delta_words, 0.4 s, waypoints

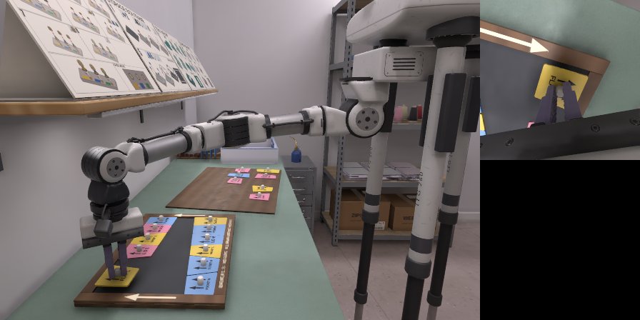R -255 365 559, 0 100 0, -88 0 -47, 12. Base. Camera 410, 0 23 97, 100 1 0

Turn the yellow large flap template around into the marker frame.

R left 1 down 14 near 1 tipnear 1 close 12 B500500500
